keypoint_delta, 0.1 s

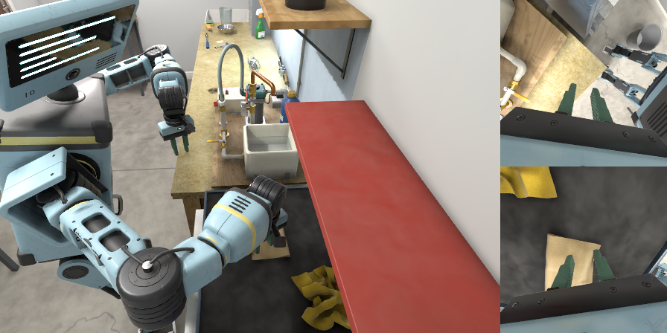R 40 697 448, -1 100 0, -84 -1 -55, 36. L -245 646 805, 0 100 -1, -86 -1 -52, 28. Base. Camera 746, 0 67 74, 100 0 0

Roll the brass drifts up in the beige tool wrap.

R500503502503500493495500507 L500500500 B500500500
